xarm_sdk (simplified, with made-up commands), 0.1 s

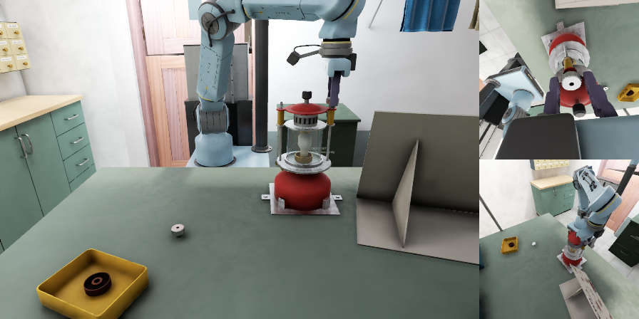R 462 343 258, 1 0 -100, 100 -8 1, 34. Base. Camera 1184 180 405, -92 -7 -39, -6 100 -3
arm.set_servo_cartesian([462.4, 343.1, 258.4, 179.4, -0.2, 85.4])
arm.set_gripper_position(406)
base.move(0.0, 0.0, 0.0)

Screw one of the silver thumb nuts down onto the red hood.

arm.set_servo_cartesian([463.7, 336.4, 258.3, 179.4, 0.1, 110.4])
base.move(0.0, 0.1, 0.0)
